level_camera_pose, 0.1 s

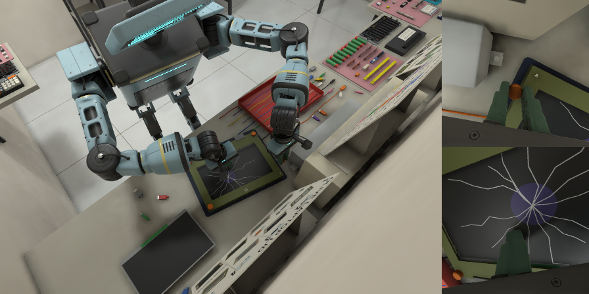R 2 878 445, 32 94 15, -84 35 -41, 0. L 196 840 444, 13 98 -16, -77 0 -64, 18. Base. Camera 907, -3 86 51, 100 4 0
R500720361532594515416535459000 L549710361513598484423500436018 B500500500

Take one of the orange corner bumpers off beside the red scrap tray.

R500723361531594515415534459000 L552710373511598483418500443000
